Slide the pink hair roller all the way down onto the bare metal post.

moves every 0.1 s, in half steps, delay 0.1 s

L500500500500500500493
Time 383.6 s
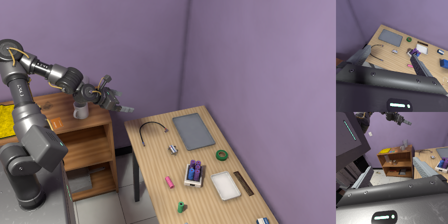C543 R524756371437508577577502563110e530758263 L473743517571555544552501415110e368677501

L512510505499506502500
L529524509497514503489
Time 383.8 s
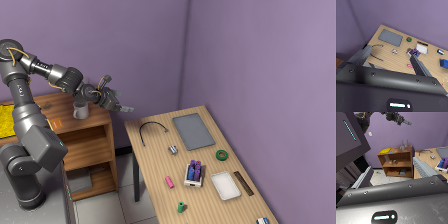C543 R524756371437508577577502563110e530758263 L474743518571556543551501414103e368678501

L547546510495522506500
L561564503495532509493
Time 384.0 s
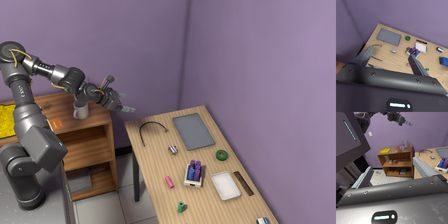C543 R524756371437508577577502563110e530758263 L479748519573558537544501410097e370684505

L564576487496536510500
L557576468501538511494
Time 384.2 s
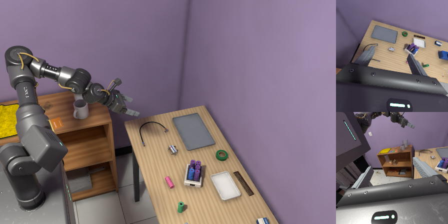C543 R524756371437508577578502563110e530758263 L485755518575561526532501405090e374693510

L551576451507538514500
L547572440511536515493
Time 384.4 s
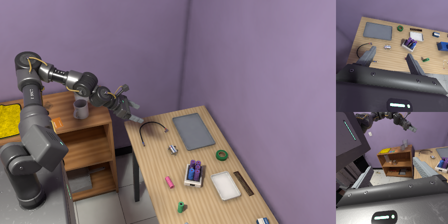C543 R524756371437508577577502563110e530758263 L491763513575564517519504402084e379703514

L545572433514534515500
L545574433514534515494
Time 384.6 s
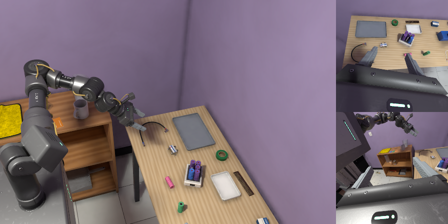C543 R524756371437508577577502563110e530758263 L495771506573567511506509401077e385717517

L544572435517532515500
L544568432520530517493
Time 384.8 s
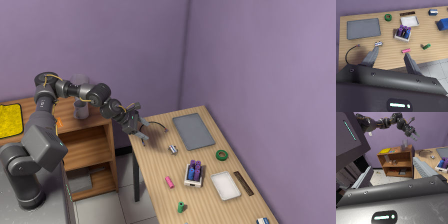C543 R524756371437508577577502563110e530758263 L500779500571571506494515401071e394732518

L545564431521530519500
L547562435521530519493e611576483
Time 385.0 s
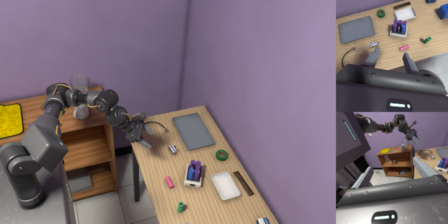C543 R524756371437508577577502563110e530758263 L505785493567575504482521404064e405744517

L547564438520528520500e610542485
L545562443523526520494e607516488
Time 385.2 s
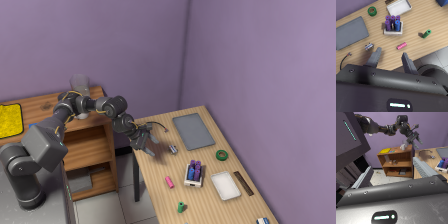C543 R524756371437508577577502563110e530758263 L510792486562579503470526408057e416749515

L544560450523526520500e607500485
L542560455521526521500e604500479
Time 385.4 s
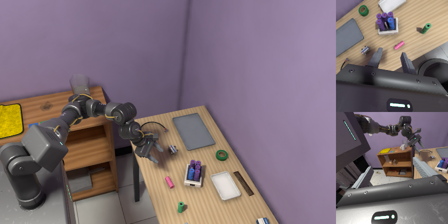C543 R524756371437508577577502563110e530758263 L514798481556583504460531414051e427749514

L543560460523526523500e601496477
L540560463523526523500e599490472
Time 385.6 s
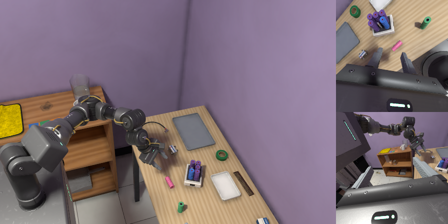C543 R524756371437508577577502563110e530758263 L519805477550586506449534421051e437749511

L536560471521524521500e592486469
L533560478520524523500e586484466
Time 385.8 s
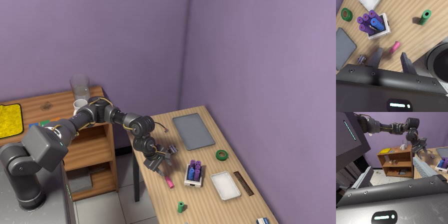C543 R524756371437508577577502563110e530758263 L523811473544590508440536429051e447748508

L526558486520524523500e577482467
L521554492518524522500e566486467
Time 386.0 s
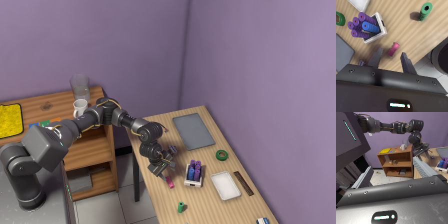C543 R524756371437508577577502563110e530758263 L526817472537592511431535437051e455746504

L514546496515520516500e547492474
L508536499509514511500
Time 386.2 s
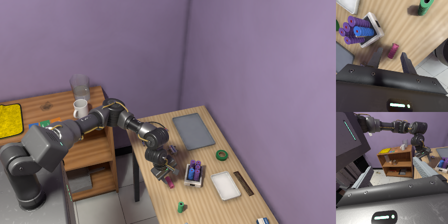C543 R524756371437508577577502563110e530758263 L528822471532594514424534445051e461745501

L503522500505508507500
hold
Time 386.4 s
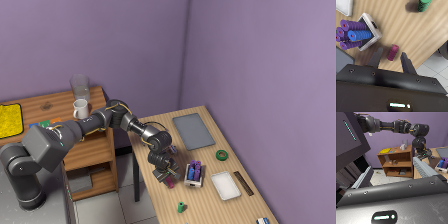C543 R524756371437508577577502563110e530758263 L528825472530594515421533448051e462746500

hold
L500502500500502500481
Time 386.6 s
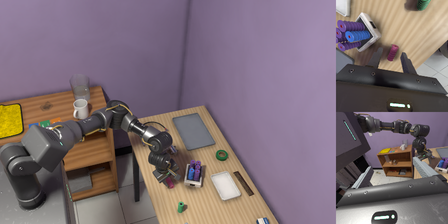C543 R524756371437508577577502563110e530758263 L528825472530594515421533448051e463746500

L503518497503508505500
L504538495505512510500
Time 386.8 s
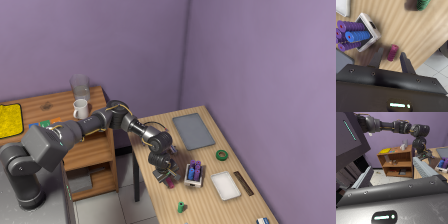C543 R524756371437508577577502563110e530758263 L528827471529595515419532450033e463746499

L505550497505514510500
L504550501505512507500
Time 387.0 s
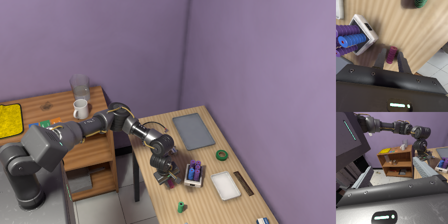C543 R524756371437508577577502563110e530758263 L529832471526595515416530455032e465748497

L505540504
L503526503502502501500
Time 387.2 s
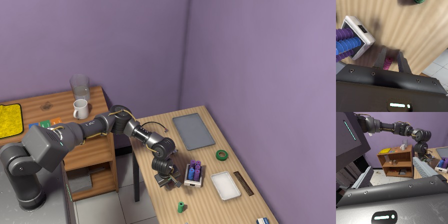C543 R524756371437508577577502563110e530758263 L529836471525596516414529458032e466750495

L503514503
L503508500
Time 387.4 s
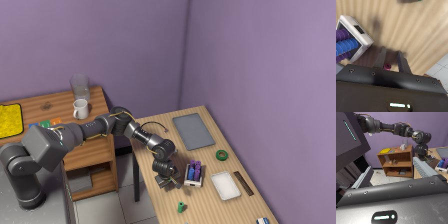C543 R524756371437508577577502563110e530758263 L530838472524596516414529458032e466751495

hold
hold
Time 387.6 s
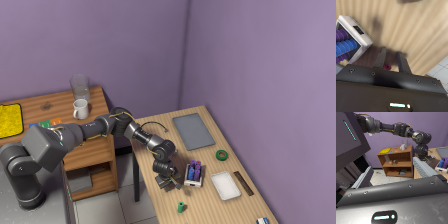C543 R524756371437508577577502563110e530758263 L530839471524596516414529458032e466751494

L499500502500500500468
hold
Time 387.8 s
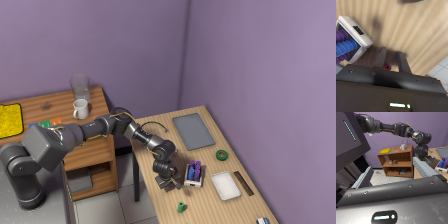C543 R524756371437508577577502563110e530758263 L530839472524596516414529458030e466751494

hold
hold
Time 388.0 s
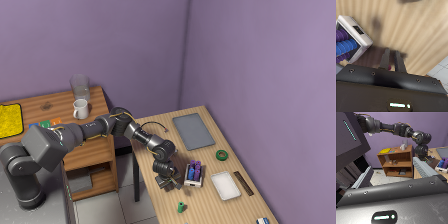C543 R524756371437508577577502563110e530758263 L530839472524596516414529458001e466751495

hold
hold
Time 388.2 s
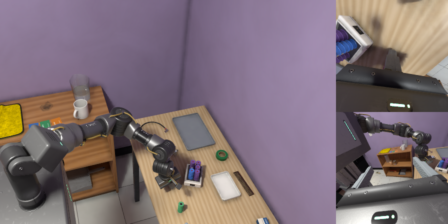C543 R524756371437508577577502563110e530758263 L530839472524596516414529458000e466751495

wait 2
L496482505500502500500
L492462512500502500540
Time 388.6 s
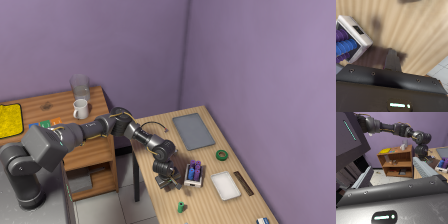C543 R524756371437508577577502563110e530758263 L529838472524596516414529458000e466751495

L484442524500504500540
L478436531500504500540
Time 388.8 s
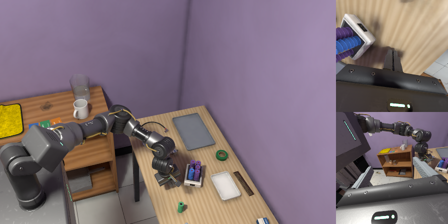C543 R524756371437508577577502563110e530758263 L528832474525596516413529459016e464748498

L473444540500506500534
L472464544500508500500
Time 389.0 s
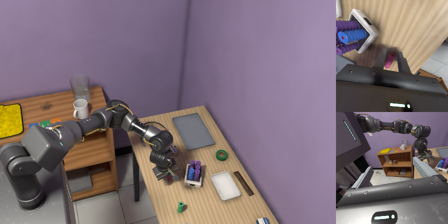C543 R524756371437508577577502563110e530758263 L525826478525596515413529461045e461744502

L478492537500508500500
L489512522500508500500
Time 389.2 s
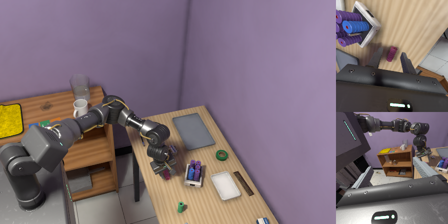C543 R524756371437508577577502563110e530758263 L523824482526595514412530464050e456742505

L496516510
hold
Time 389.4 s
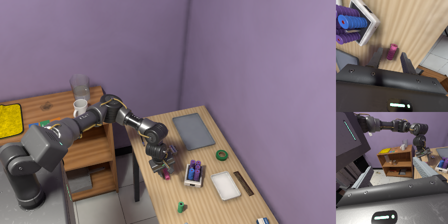C543 R524756371437508577577502563110e530758263 L522826483526596514411529466050e455743505

hold
L498500499
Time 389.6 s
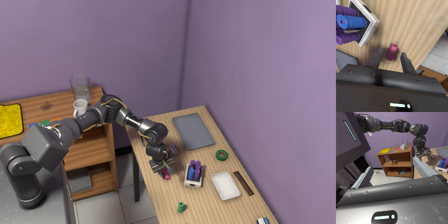C543 R524756371437508577577502563110e530758263 L523826483526596514411529466050e455743505

hold
hold
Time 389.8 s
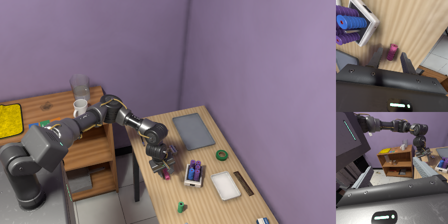C543 R524756371437508577577502563110e530758263 L522826483526596514411529466050e455743505

L501518498500506500482
L504536498500512500500
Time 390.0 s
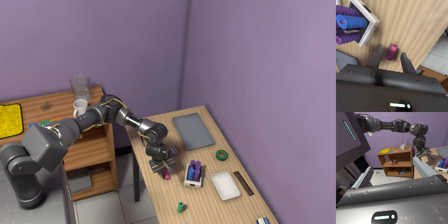C543 R524756371437508577577502563110e530758263 L523827483526596514410529467050e455744505

L506548500500514500500
L507546501500510500500
